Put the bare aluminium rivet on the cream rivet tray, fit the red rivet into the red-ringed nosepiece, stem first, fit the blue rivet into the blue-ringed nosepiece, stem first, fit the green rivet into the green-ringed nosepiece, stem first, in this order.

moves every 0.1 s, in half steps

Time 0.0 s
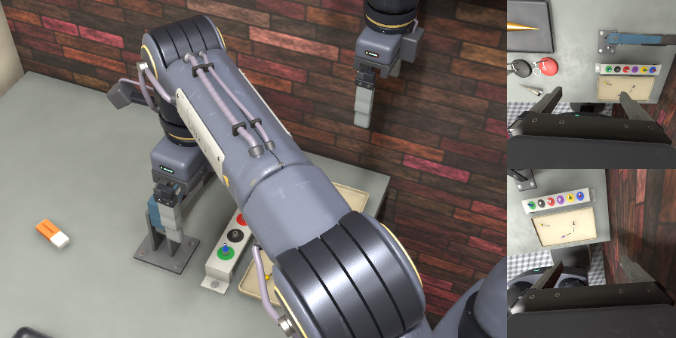C547 R541668436500600500548500588110e614606408 L479670392500600500548500588110e513612321

R501498497 L501498497500500500460
L504504502502500503460
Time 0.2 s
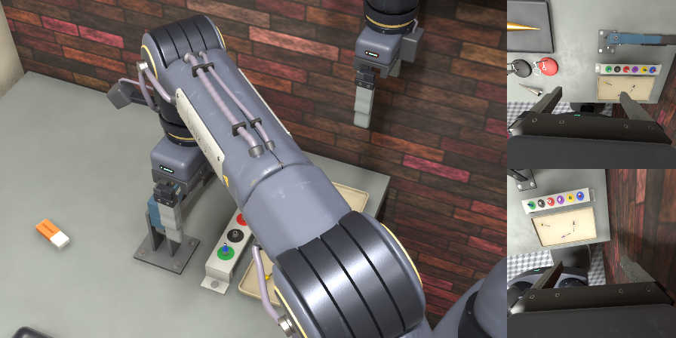C547 R541668436500600500548500588110e614606408 L479670392500600500548500588110e513612321

L507514512505502509460
L513530527513506518500
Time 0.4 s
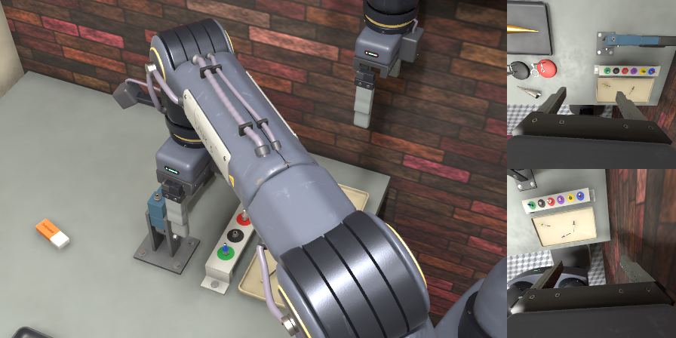C547 R541668436500600500548500588110e614606408 L480672394496600502549500587087e514611321

L518544543518508527460
L520552551522508534460
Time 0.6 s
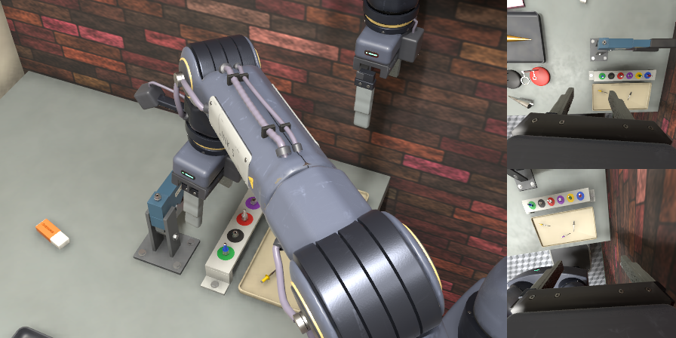C547 R541668436500600500548500588110e614606408 L482678399486599509551499586059e516610320

L521554552523508535460
L522556554525508534466
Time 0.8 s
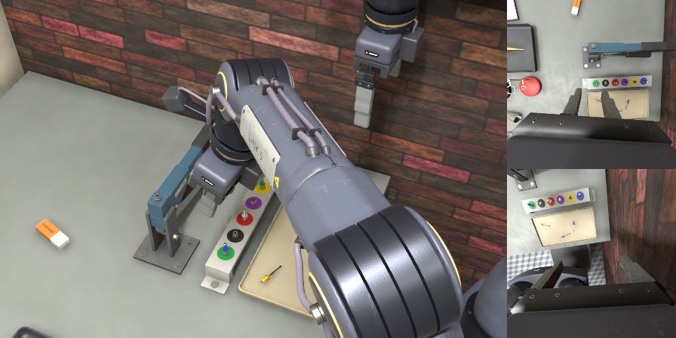C547 R541668436500600500548500588110e614606408 L484683404474595518554499584030e519609320

L522558554525508534500
L522558554522508534500
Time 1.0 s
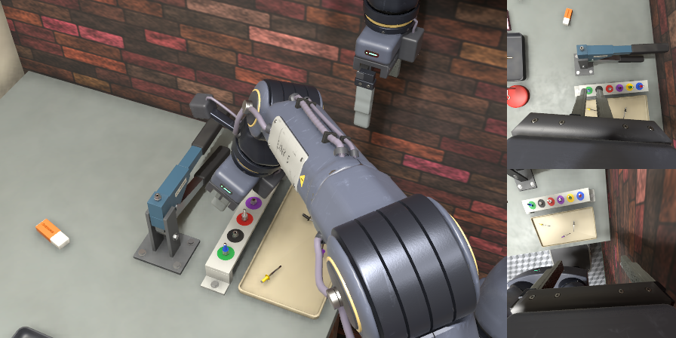C547 R541668436500600500548500588110e614606408 L486690410464590526556498583017e523608322

L522556554523510535500
L523558556525510534500
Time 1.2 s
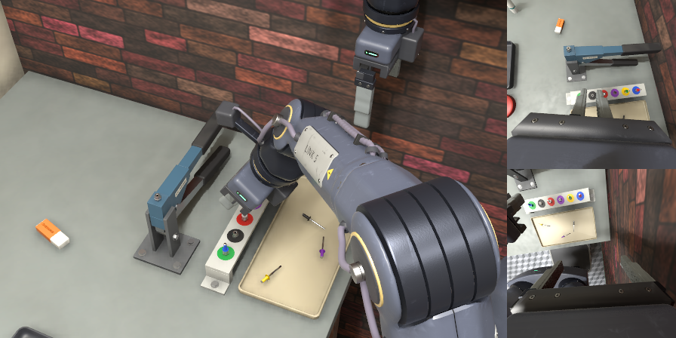C547 R541668436500600500548500588110e614606408 L488695416455582534559499581017e528609327

L523556551524510533500
L521552543519508528500
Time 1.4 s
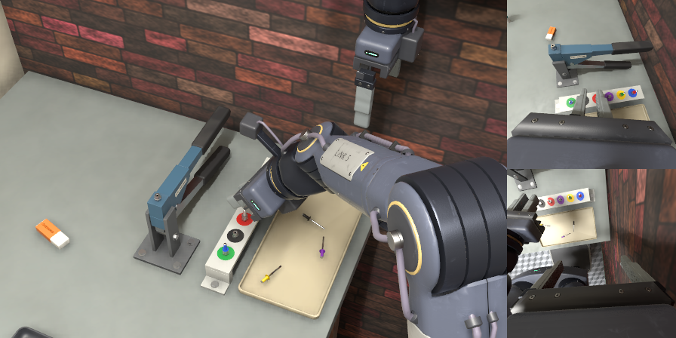C547 R541668436500600500548500588110e614606408 L491701421448574542562499578017e536610334

L515542530515506521500
L509534520510504513500
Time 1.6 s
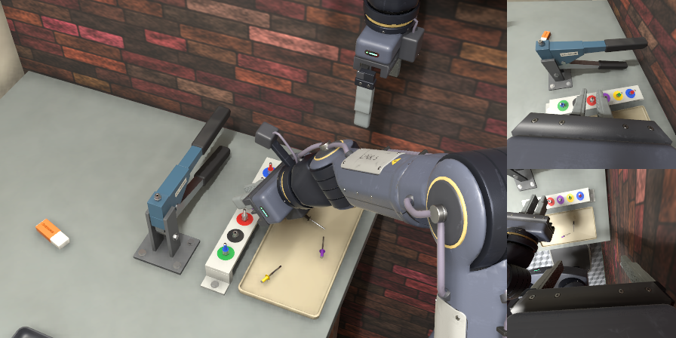C547 R541668436500600500548500588110e614606408 L492706424444569546563500577017e546613341

L504524507506502506500
L500514500
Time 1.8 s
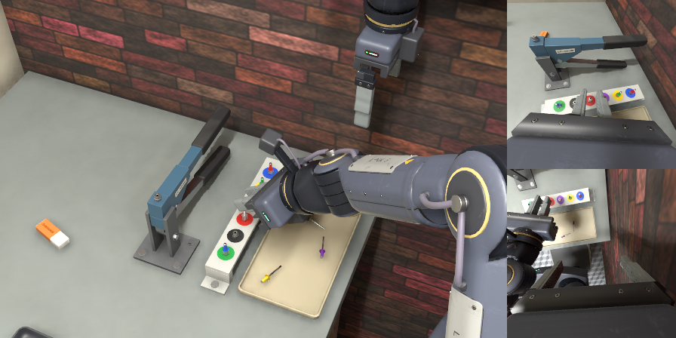C547 R541668436500600500548500588110e614606408 L492708425443567547564500577017e551616345

L501508497501500502500
hold
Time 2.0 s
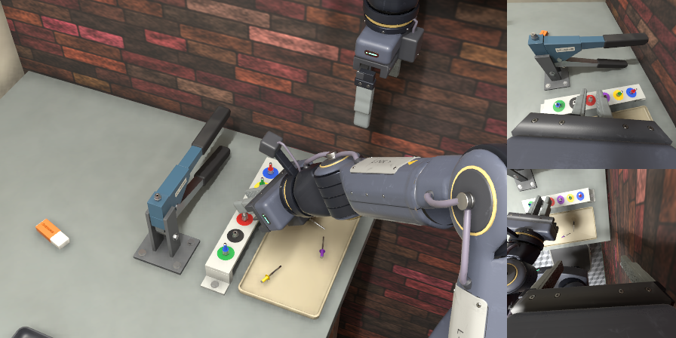C547 R541668436500600500548500588110e614606408 L492709425443567547564500577017e552617346

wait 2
L501500497
hold
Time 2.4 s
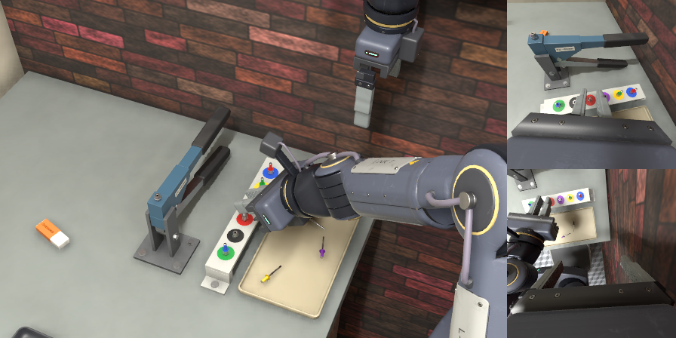C547 R541668436500600500548500588110e614606408 L492709425443567547564500577017e553617346

hold
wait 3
L501496497
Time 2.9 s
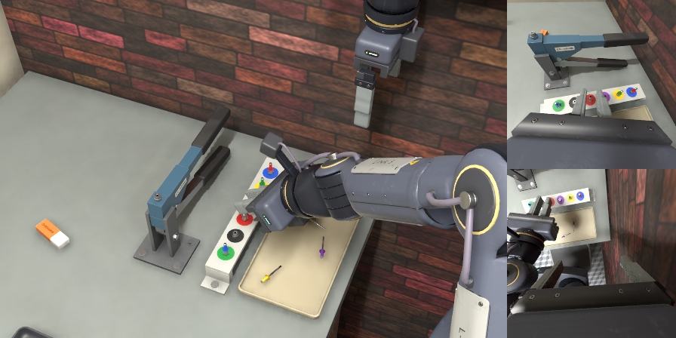C547 R541668436500600500548500588110e614606408 L492709425443567547564500577017e553617346

hold
hold
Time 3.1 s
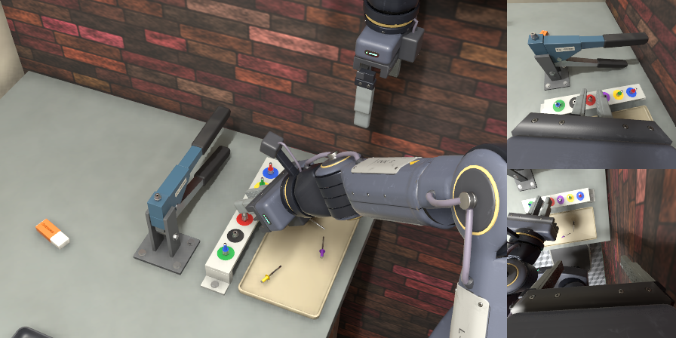C547 R541668436500600500548500588110e614606408 L492709425443567547564500577017e553617346

hold
L501504497
L501512497
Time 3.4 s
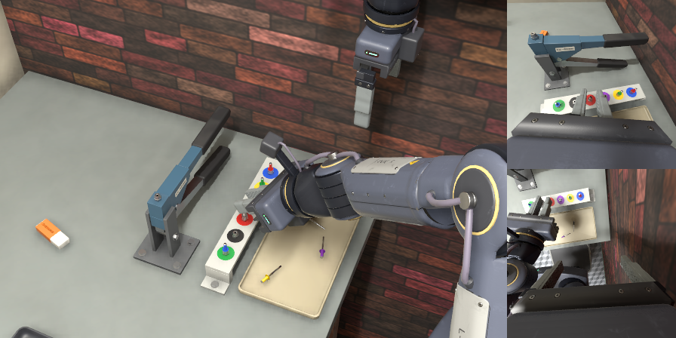C547 R541668436500600500548500588110e614606408 L492709425443567547564500577017e553617346

L501522497
L501526497
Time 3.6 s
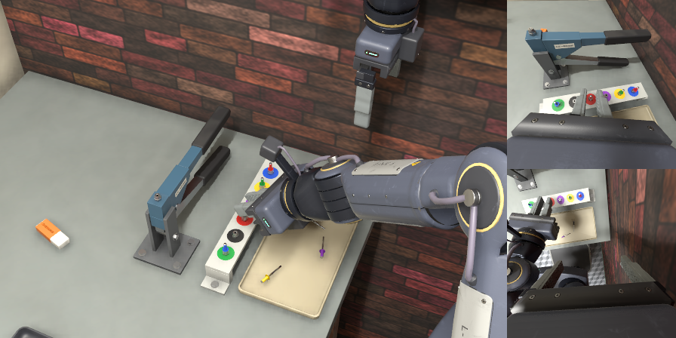C547 R541668436500600500548500588110e614606408 L492712425443567547564500577017e555618348

L501522497500498500500
L501516497
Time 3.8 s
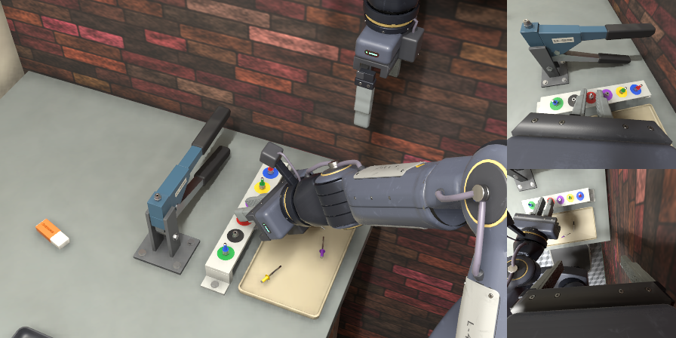C547 R541668436500600500548500588110e614606408 L492714425442567547563500577017e557620350

hold
hold
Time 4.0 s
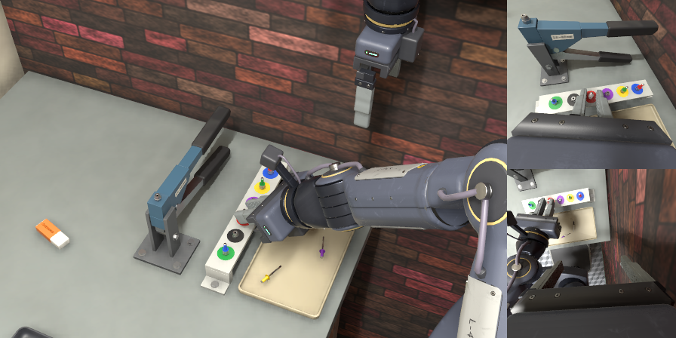C547 R541668436500600500548500588110e614606408 L492715425442567547563500578017e558621351

hold
L501498497500500500483
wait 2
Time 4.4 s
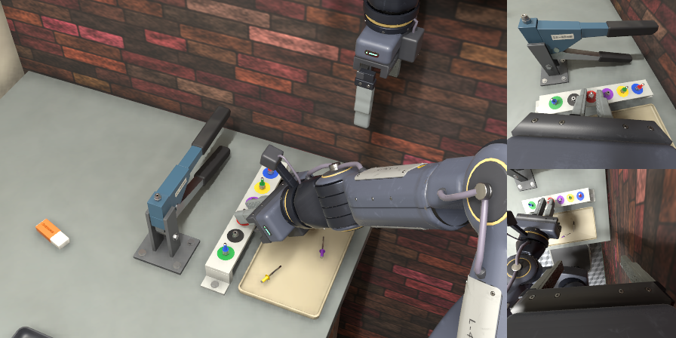C547 R541668436500600500548500588110e614606408 L492715425442567547563500578017e558621351

hold
hold
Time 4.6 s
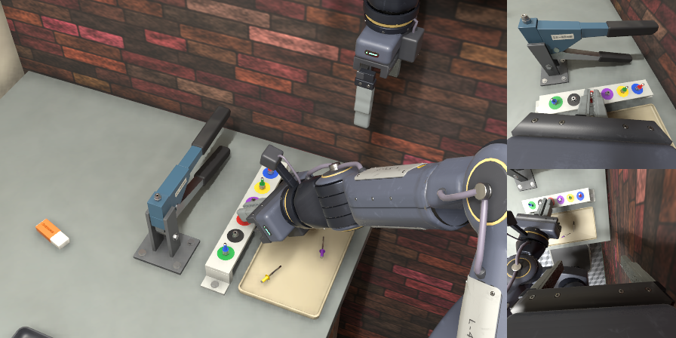C547 R541668436500600500548500588110e614606408 L492715425442567547563500578004e558621351

hold
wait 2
L501486497
